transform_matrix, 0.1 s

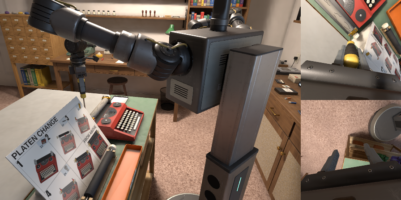R 482 -355 1044, 0 0 -100, -94 35 0, 70. L 485 401 1085, -1 0 -100, -97 22 0, 29. Base. Camera -442 701 1472, 71 -55 -44, -61 -80 2
right matrix: -0.348 -0.937 -0.001 0.482 -0.937 0.348 0.004 -0.355 -0.003 0.002 -1.000 1.044; gripper: 0.070
left matrix: -0.222 -0.975 -0.006 0.485 -0.975 0.222 -0.004 0.401 0.005 0.005 -1.000 1.085; gripper: 0.029
base: 0.000 0.000 0.000

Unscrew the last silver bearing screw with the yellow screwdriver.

right matrix: -0.348 -0.938 -0.001 0.482 -0.938 0.348 0.004 -0.355 -0.003 0.002 -1.000 1.045
left matrix: -0.674 -0.739 0.001 0.485 -0.739 0.674 -0.001 0.401 0.000 -0.002 -1.000 1.085; gripper: 0.000
